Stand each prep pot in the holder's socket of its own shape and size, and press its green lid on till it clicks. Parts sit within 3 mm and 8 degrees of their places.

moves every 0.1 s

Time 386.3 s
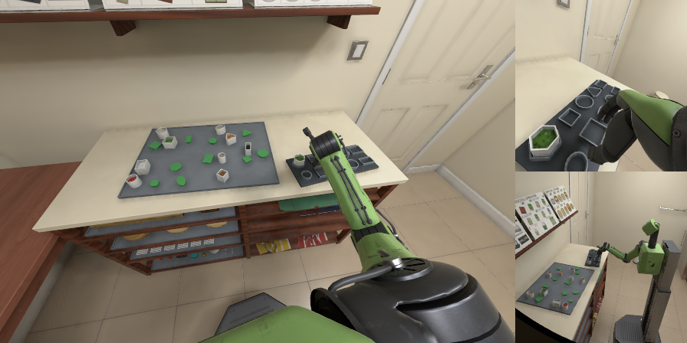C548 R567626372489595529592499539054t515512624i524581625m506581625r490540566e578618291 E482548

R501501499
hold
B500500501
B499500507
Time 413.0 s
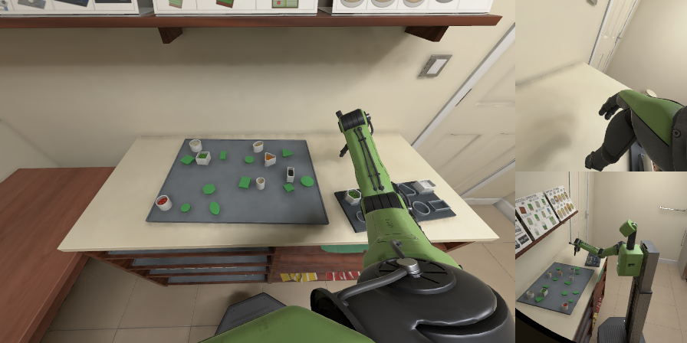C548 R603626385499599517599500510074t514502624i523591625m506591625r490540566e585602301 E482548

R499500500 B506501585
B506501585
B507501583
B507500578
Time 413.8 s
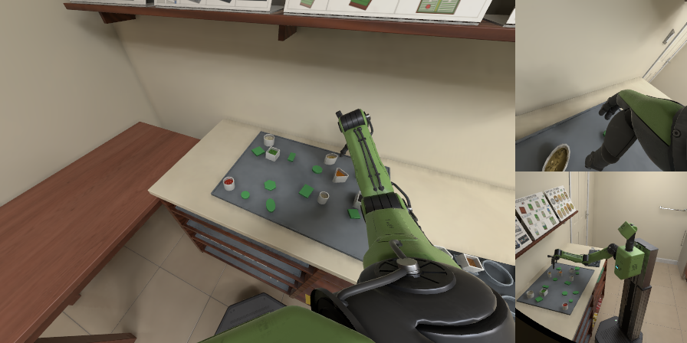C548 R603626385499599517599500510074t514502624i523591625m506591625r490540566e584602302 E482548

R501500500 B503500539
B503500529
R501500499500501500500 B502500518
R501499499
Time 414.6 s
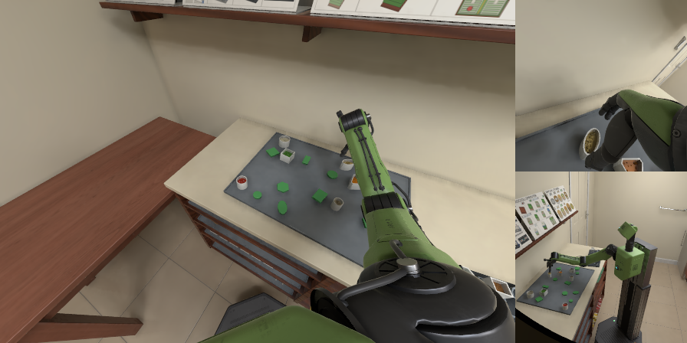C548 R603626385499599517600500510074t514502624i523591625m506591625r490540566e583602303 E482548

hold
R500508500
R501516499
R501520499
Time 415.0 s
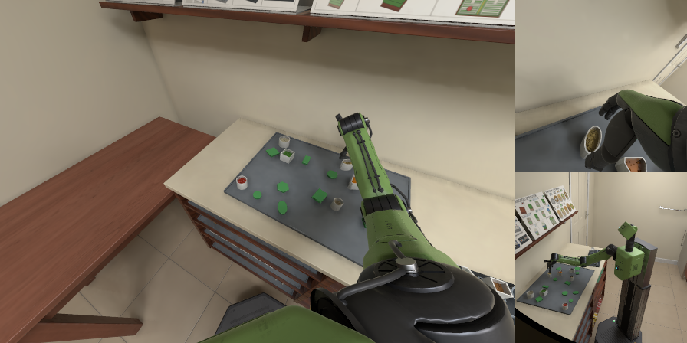C548 R604629385499599517600500510074t514502624i523591625m506591625r490540566e583603303 E482548

R501517500
R500510500
hold
hold
hold
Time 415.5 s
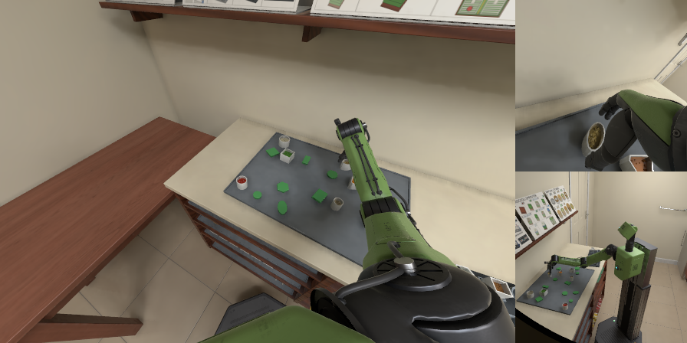C548 R604634385499599517600500510074t514502624i523591625m506591625r490540566e582605301 E482548

R499508500501501500500t501505500i500495500m500495500
R499515500502501501500
R499515500t500505500i500495500m500495500
R500509500t500505500i500495500m500495500
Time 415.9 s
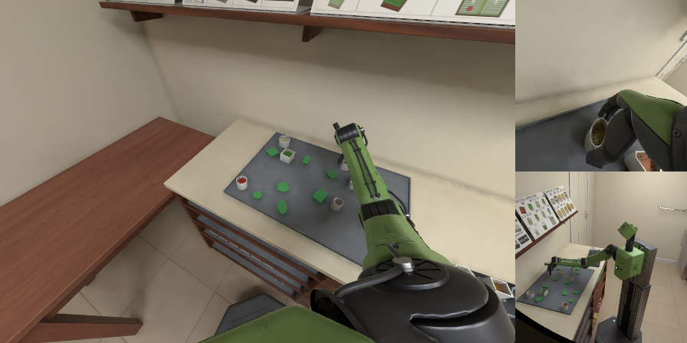C548 R604638385498598519600500509064t515507624i523586625m506586625r490540566e582606300 E482548

R500504500t500505500i500495500m500495500
Rt500504500i500495500m500495500
Rt500504500i500495500m500495500
Rt500504500i500495500m500495500
Rt500499500i500495500m500499500
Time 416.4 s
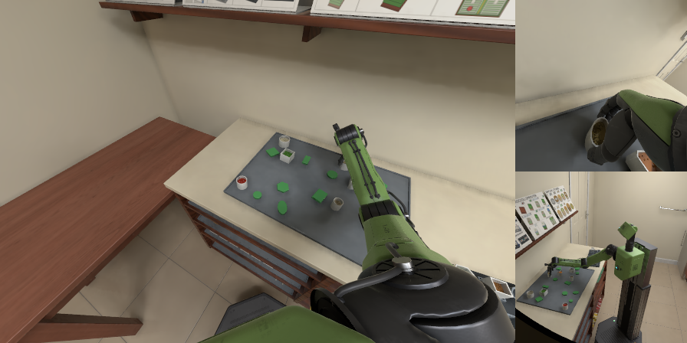C548 R604639385498598519600500509053t515511624i523579626m506579626r490540566e582607300 E482548

Rt500505500i500498500m500498499
Rt501514499i500496500m500495499r500500498
R500497500t501522497i499493499m500491498r500500497
R500486500t501521497i499491499m500491498
R497472500500500499500t501521496i499488498m500488497r500500497
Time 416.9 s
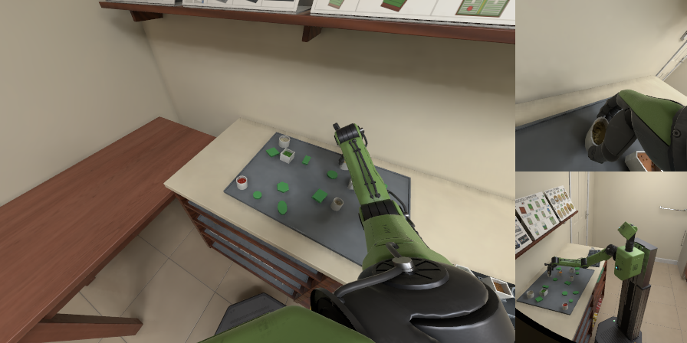C548 R604637385498598519600500509050t515514624i524579626m506579625r490540563e582606300 E482548

R486462499499495499500t502521497r500500497
R474462498499489498500
R460475497499484498500r500501497
R452490496499482500500
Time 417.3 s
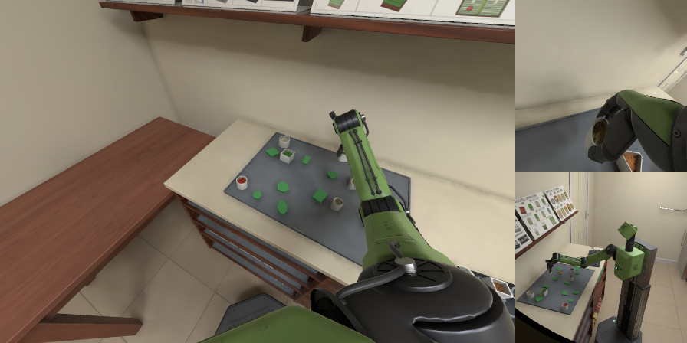C548 R597624384499598518598498518050t515513624i524578625m506578625r490541560e581605302 E482548

R449499497499481501500
R450500497500481501500r500501498
R453500497500482501500
R459500498500485501500
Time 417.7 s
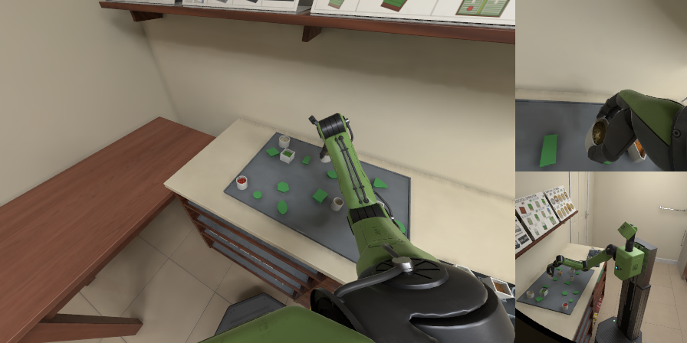C548 R574623383493598516589499547050t515513624i524578625m506578625r490542557e575611300 E482548

R474500500500491501500r500501499
R489500501500496501500
hold
hold
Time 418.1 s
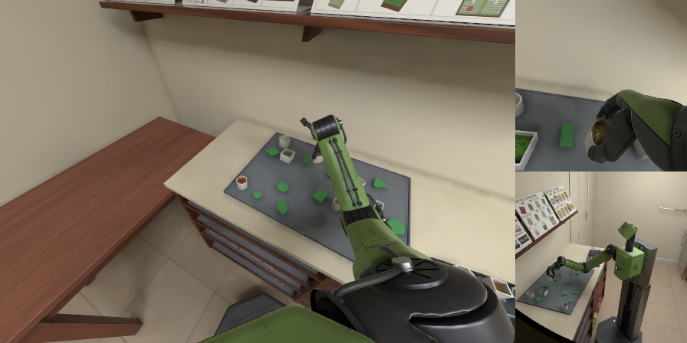C548 R567623382491598515584499554050t515513624i524578625m506578625r490543556e572613300 E482548

hold
B499500495
B498500486
B496500475
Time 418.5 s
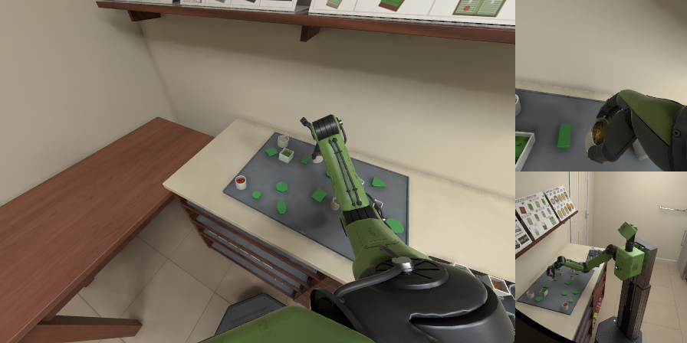C548 R567623383491598515584499554050t515513624i524578625m506578625r490543556e572613300 E482548

R502499498 B495500464
B493500454
B492500445
R500500499500500500500 B491501438
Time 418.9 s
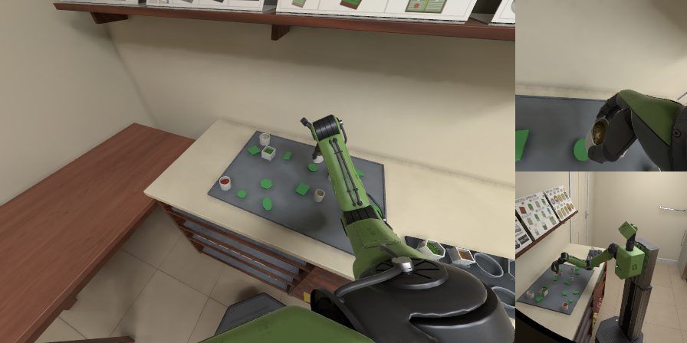C548 R568623382491598515584499554050t515513624i524578625m506578625r490543556e574613298 E482548

B490501431
B489501424
R501499499 B488501421
B488501417
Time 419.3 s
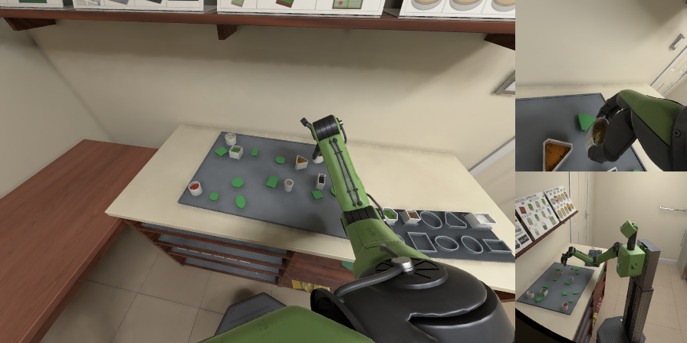C548 R568624382491598515584499554050t515513624i524578625m506578625r490543556e572613300 E482548

B488501416
B488501415
B488501416
B488501417
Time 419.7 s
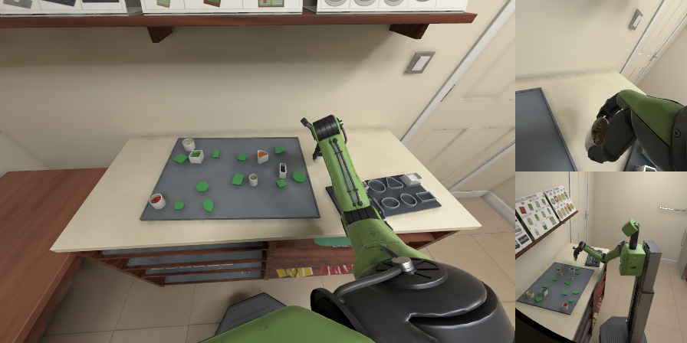C548 R568624382491598515584499554050t515513624i524578625m506578625r490543556e575613297 E482548

B488501421
B489501427
B490501433
B491501440
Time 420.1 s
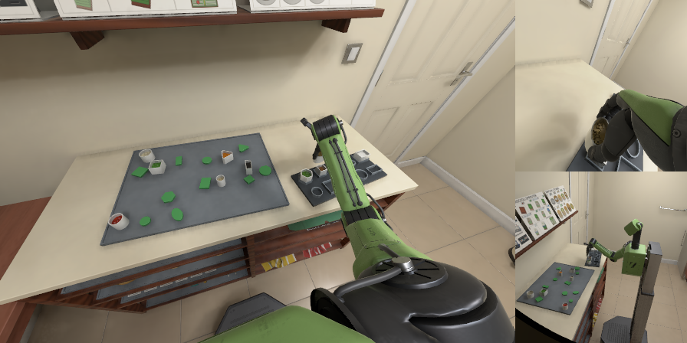C548 R568623382491598515584499554050t515513624i524578625m506578625r490543556e572613300 E482548

R499500500 B492501449
B494500458
Rt503522496i498489498m500489498 B495500467
R499499501 B497500477
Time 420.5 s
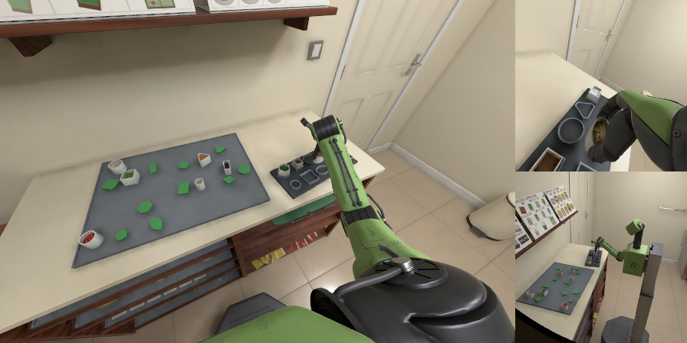C548 R568624382491598515584499554050t515513624i524578625m506578625r490543556e572613300 E482548

B498500488
R499499500
R499500500
hold
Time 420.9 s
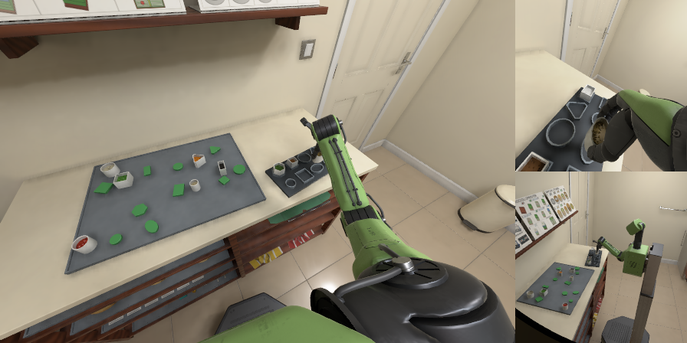C548 R567623382491598515584499554050t516513624i524578625m506578626r490543556e572613300 E482548

hold
R500501499
R502508498
R505517497499500499500
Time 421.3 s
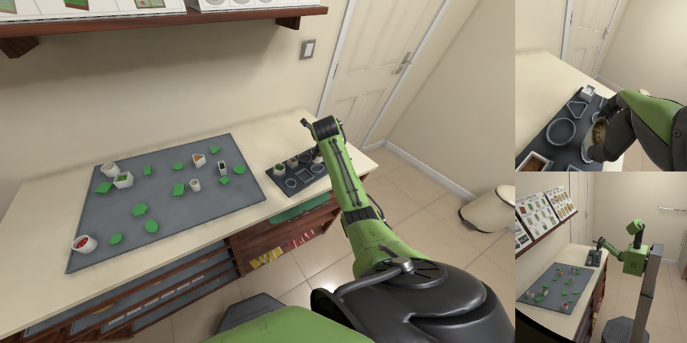C548 R568625382491598515584499554050t516513624i524578625m506578626r490543556e572614300 E482548

R505521497t500521496
R503519498499499500500
R501515499499499500500
R500513499
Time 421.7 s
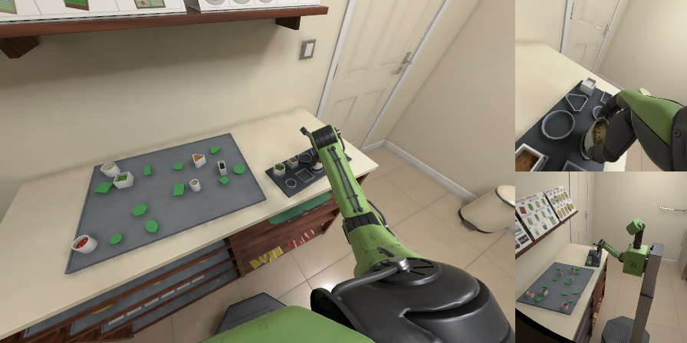C548 R569632381492599514584499554050t515513624i524578625m506578626r490543556e573616296 E482548

R500512500
R500512500500500501500
R500510500
R500509500
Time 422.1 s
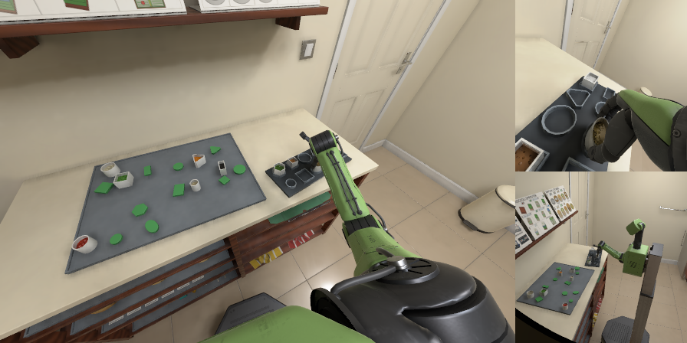C548 R569638381491599513584500554050t515513624i524578625m506578626r490543556e573617295 E482548

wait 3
Rt501517498i499492499m501492498
R499500500t500506500i500497500m500497500
R499499500t500499500i500501500m500501500
R499497500t500498500i500502500m499502500
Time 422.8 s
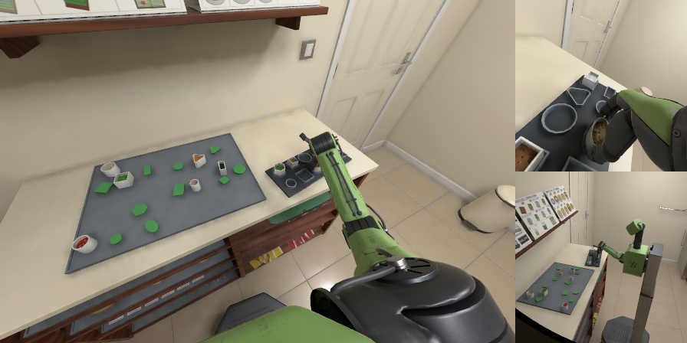C548 R569638381491599513584500554052t515512624i524579625m506579626r490543556e573618294 E482548

R500488500500501500500t500497500i500503500m500503500
R502476500499501499500t500496500i500504500m500504500
R510470499495499496500t500493500i500508500m500508500r500498504
R520471498490497493500t500496500m500507500r500499505
